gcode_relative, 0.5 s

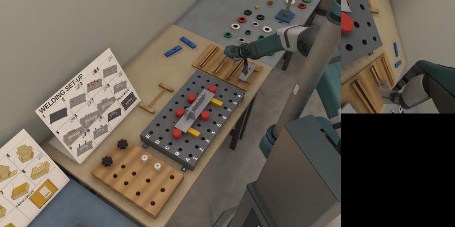R 81 710 964, 44 32 -84, -58 82 0, 0, tips 15 37 124, 16 53 125, 7 44 65. Base. Camera -611 -247 2050, 21 56 -80, 93 -36 0

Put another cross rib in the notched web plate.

G91 G1 X0.5 Y-0.2 Z0.4 A0.0 B0.0 C0.0 S0.5
M100 (middle) 0.0 1.1 -0.2
